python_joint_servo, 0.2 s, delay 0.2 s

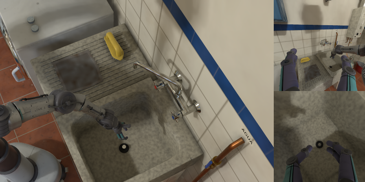R joints 66 33 -31 47 72 -16 83, 241 -559 227, 5 -47 -88, -97 -23 6, 28, tips 0 -20 96, 8 19 97, -8 19 97. L joints 145 73 55 133 -4 -18 24, 281 77 713, 31 -95 -7, -95 -31 -6, 83, tips 0 50 96, 8 -49 97, -8 -49 97. Torso joints 511. Camera -224 -692 1738, 41 9 -91, 31 -95 5
right.servo_j([1.147, 0.567, -0.545, 0.819, 1.262, -0.271, 1.455])
right.gripper.move(0.028)
right.move_thumb(0.000, -0.020, 0.096)
right.move_index(0.008, 0.019, 0.097)
right.move_middle(-0.008, 0.019, 0.097)
left.servo_j([2.532, 1.280, 0.967, 2.315, -0.074, -0.318, 0.415])
left.gripper.move(0.083)
left.move_thumb(0.000, 0.050, 0.096)
left.move_index(0.008, -0.049, 0.097)
left.move_middle(-0.008, -0.049, 0.097)
torso.move(0.511)

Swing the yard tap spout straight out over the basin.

right.servo_j([1.801, 0.800, -0.308, 1.275, 1.253, 0.072, 0.946])
right.gripper.move(0.049)
right.move_thumb(0.000, -0.031, 0.096)
right.move_index(0.008, 0.030, 0.097)
right.move_middle(-0.008, 0.030, 0.097)
left.servo_j([2.532, 1.280, 0.967, 2.314, -0.074, -0.319, 0.415])
